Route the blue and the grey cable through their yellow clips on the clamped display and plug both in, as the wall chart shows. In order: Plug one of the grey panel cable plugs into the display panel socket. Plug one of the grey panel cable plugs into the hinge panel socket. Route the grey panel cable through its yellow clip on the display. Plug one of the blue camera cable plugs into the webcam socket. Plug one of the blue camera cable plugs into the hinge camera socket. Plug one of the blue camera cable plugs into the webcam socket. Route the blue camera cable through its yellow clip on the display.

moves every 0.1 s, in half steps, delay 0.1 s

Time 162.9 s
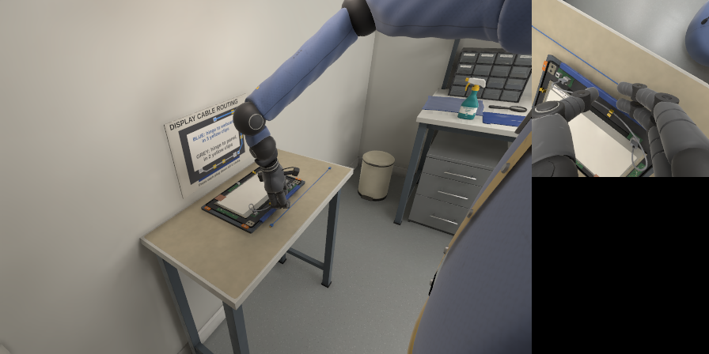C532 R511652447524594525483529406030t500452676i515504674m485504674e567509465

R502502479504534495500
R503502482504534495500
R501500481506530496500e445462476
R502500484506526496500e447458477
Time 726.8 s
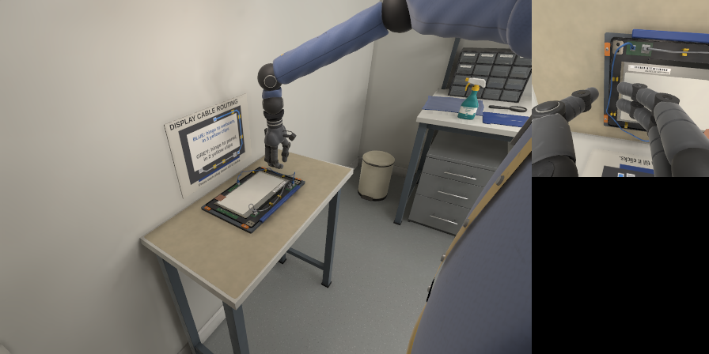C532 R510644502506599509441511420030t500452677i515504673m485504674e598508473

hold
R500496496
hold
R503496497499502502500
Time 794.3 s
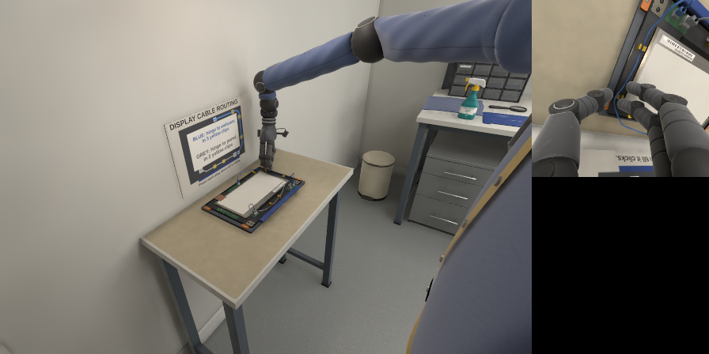C532 R499654520495597478470478407014t500476677i515519678m485506675e578527468

R500506496
R500502496
hold
hold
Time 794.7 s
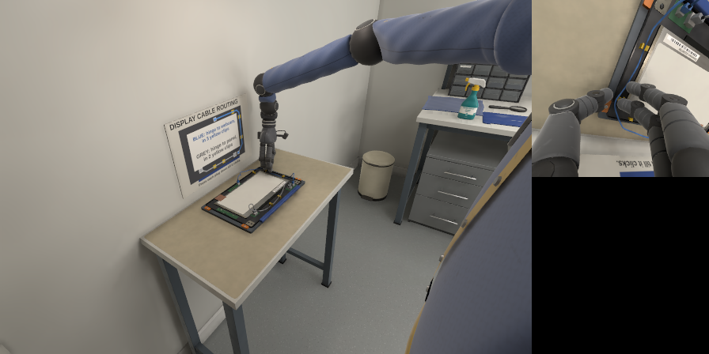C532 R499656520495597478470478407014t500476677i515519678m485506675e577529468

hold
hold
R501498496
R501500496
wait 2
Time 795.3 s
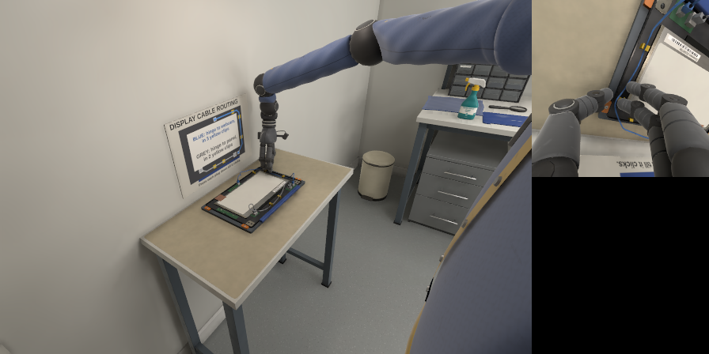C532 R499657520495597478470478407014t500476677i515519678m485506675e577529468

Rm500500501
hold
Rt500511500
Rt500514499
Rt500517498
Rt500521495m500498498
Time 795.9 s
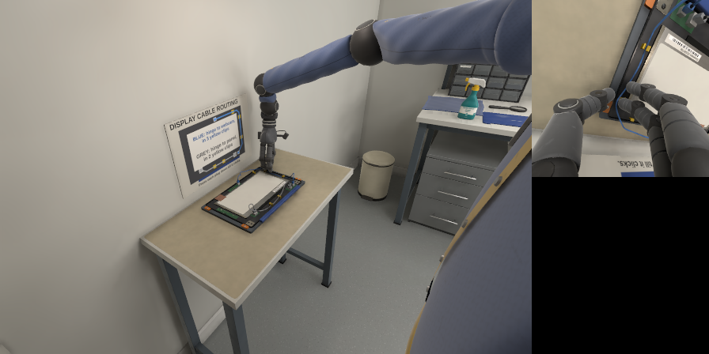C532 R499657520495597478470478407007t500484677i515519678m485507676e577529468

Rt500508498
Rt500501499m500498498
Rt500498499m500496497
Rt500496499m500495497
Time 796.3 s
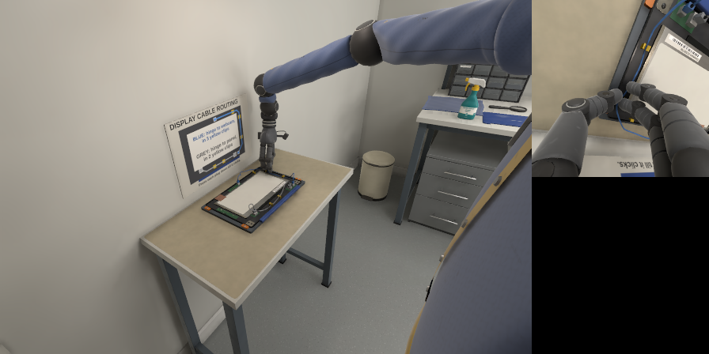C532 R499657520495597478470478407000t500491675i515519678m485507675e577529468

Rt500496499m500497499
Rt500499500m500499500
Rm500500502
Rt500502501m500501502
Rm500501503
hold
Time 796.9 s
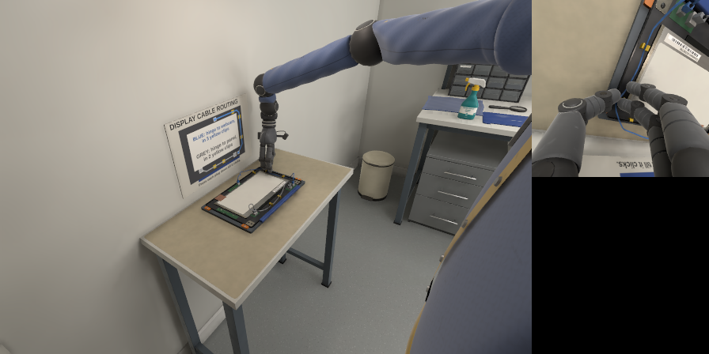C532 R499657520495597478470478407001t500489676i515519678m485506676e577529468

R501496496m500501501
R501494496m500501499
R501490496m500501498
R500484496
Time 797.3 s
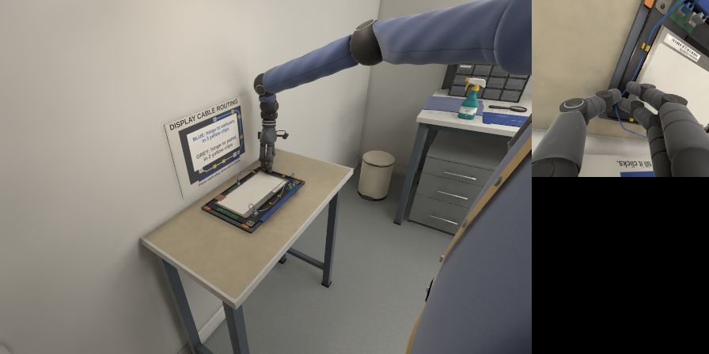C532 R499656520495597478470478407000t500490676i515519678m485507676e577529468

R500484496m500500499
hold
hold
hold
R497496497504490500500
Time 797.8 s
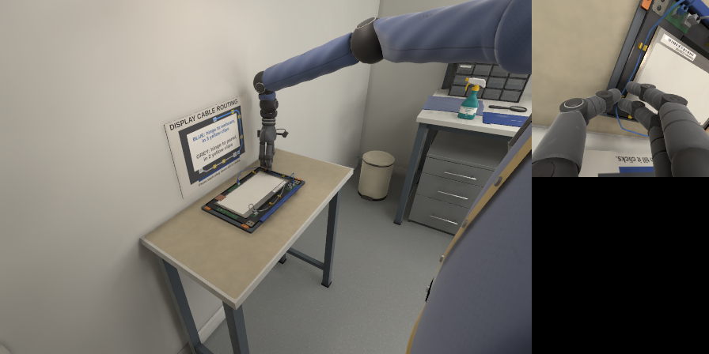C532 R499655520495597478470478407000t500490676i515519678m485507675e578528468

R495492496511480498500
R491492495514476497500
R489492496513476499500
R489492496513476499500e481486495
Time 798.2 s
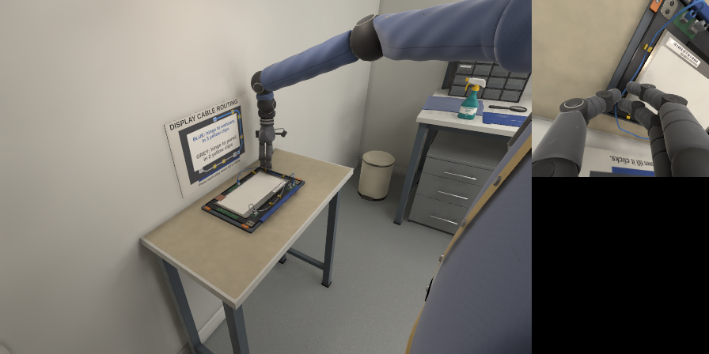C532 R498654520498599484481484403000t500490676i515519678m485507675e577525468

R490494498515476499500e486484497
R491494496515476499500
R493496497515476501500
R494496498512478502500
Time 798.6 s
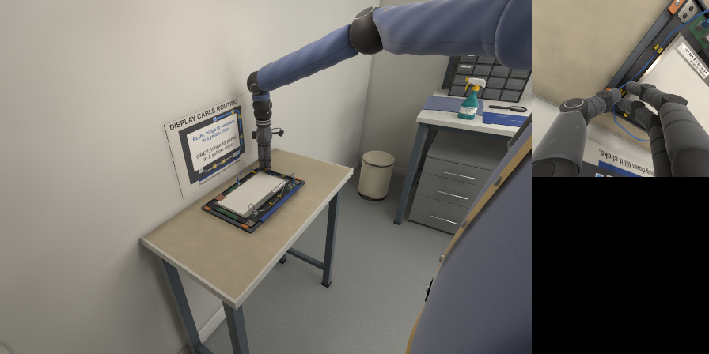C532 R495654520501600495500495400000t500490676i515519678m485507675e577520468

R496496499509482504500
R496496499507490503500
R499496497504496501500
hold
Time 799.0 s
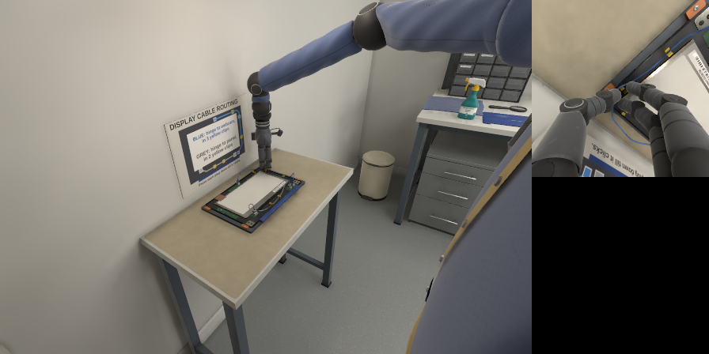C532 R494654521499600500511500401000t500490676i515519678m485507675e579518469

hold
hold
Rt500502499i500514500m500514502
Ri500522504m500517504
Rt500502499i500523504m500522507
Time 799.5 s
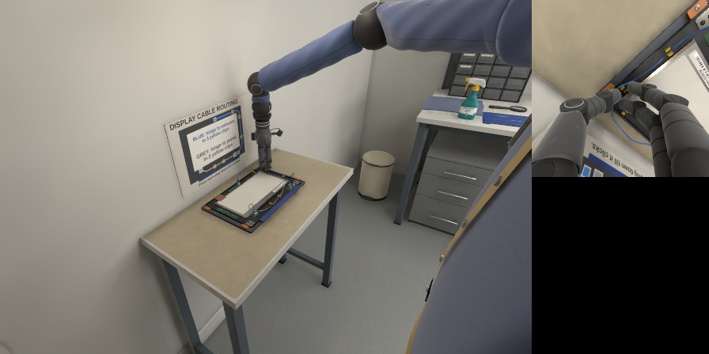C532 R494654521499600501511501401005t500491675i515524678m485512676e579518469

Ri500523502m500522505
Ri500523501m500523504
Ri500523499m500523502
Ri500522499m500523501
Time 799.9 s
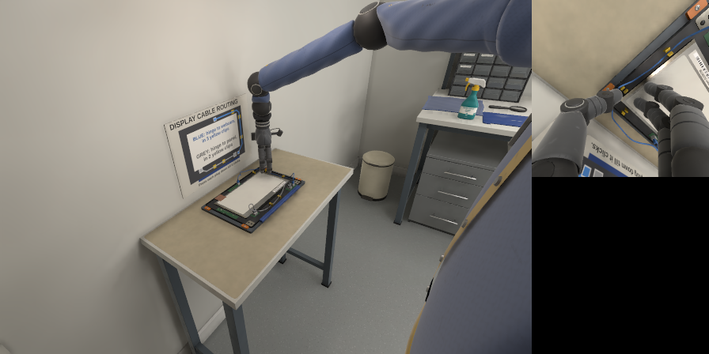C532 R494654521499600501511501401032t500492675i515553682m485539682e579518469

Ri500518498m500524499
Ri500513499m500524498
Ri500510499m500521497
Ri500509499m500516497
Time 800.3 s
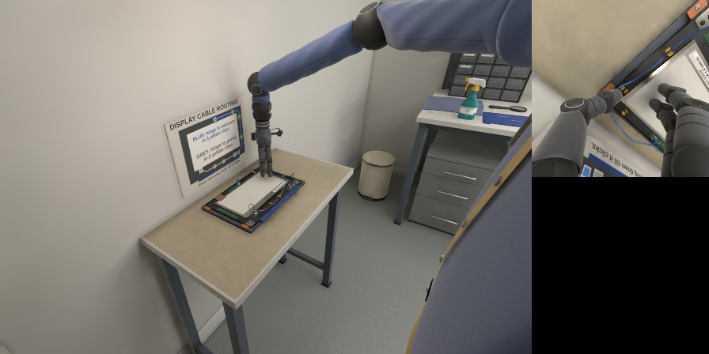C532 R494654521499600501511501401057t500492675i515574681m485567682e579518469

Ri500508499m500512498
R503496499500502500500i500508499m500509499
R508494501496508499500i500507499m500507499
R516492504494516498500i500507499m500507499
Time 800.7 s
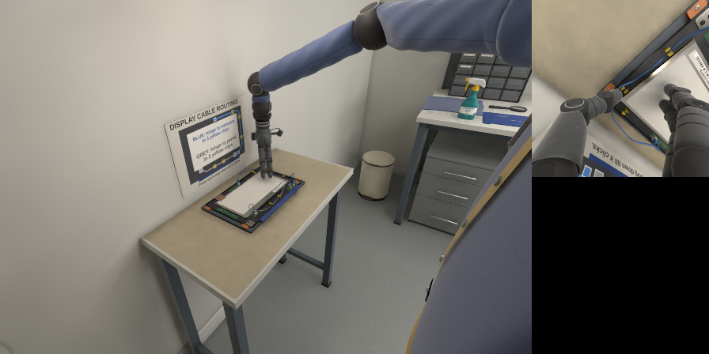C532 R495654521499600500510500401070t500492675i515585679m485583680e579518469

R518492503492520499500i500505499m500507499
R520494503492520499500m500505499
R519496501492520499500
R517498500494520500500
